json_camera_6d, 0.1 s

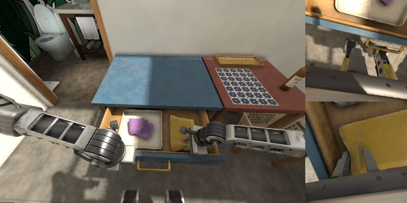R 164 212 568, -25 50 83, 8 -84 53, 33. L -109 219 435, 1 58 82, 100 3 -3, 0. Base. Head 0 50. Camera 624, 0 -64 -77
{"right": {"position": [0.164, 0.212, 0.568], "rotation": [-0.965, -0.200, -0.168, 0.082, -0.842, 0.533], "gripper": 0.033}, "left": {"position": [-0.109, 0.219, 0.435], "rotation": [0.046, -0.816, 0.576, 0.999, 0.035, -0.032], "gripper": 0.000}, "base": [0.000, 0.000, 0.000], "head": [0.001, 0.872]}

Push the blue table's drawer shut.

{"right": {"position": [0.168, 0.199, 0.547], "rotation": [-0.966, -0.199, -0.167, 0.081, -0.843, 0.532], "gripper": 0.033}, "left": {"position": [-0.109, 0.219, 0.435], "rotation": [0.046, -0.816, 0.576, 0.999, 0.034, -0.032], "gripper": 0.000}, "base": [0.000, 0.000, 0.000], "head": [0.000, 0.871]}
